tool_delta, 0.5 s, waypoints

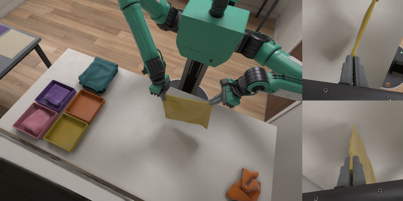R 98 794 478, 29 94 -20, 55 1 84, 3. L 304 695 401, -45 89 5, 12 0 99, 3. Base. Camera 1049, 3 86 50, 100 -4 0

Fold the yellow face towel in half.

R517520477496525486501 L481517530487512522501 B500500500
